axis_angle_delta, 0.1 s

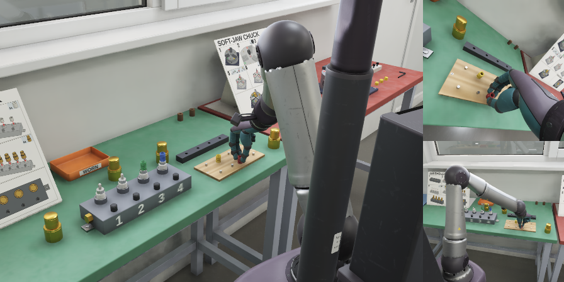R 532 -125 31, 0 0 -100, 100 3 0, 7, tips 15 35 124, 24 58 126, 6 57 125, -10 40 64, -21 39 58. Base. Camera -397 541 644, 77 -47 -44, -51 -86 2

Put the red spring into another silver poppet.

position: 0.0 0.1 0.4; gripper: 0.0; thumb: 0.0 0.3 -0.2; index: -0.1 -0.2 -0.1; middle: 0.0 -0.3 -0.1; ring: 0.0 0.0 -0.3; little: 0.1 0.0 -0.3
base: 0.0 0.0 0.0
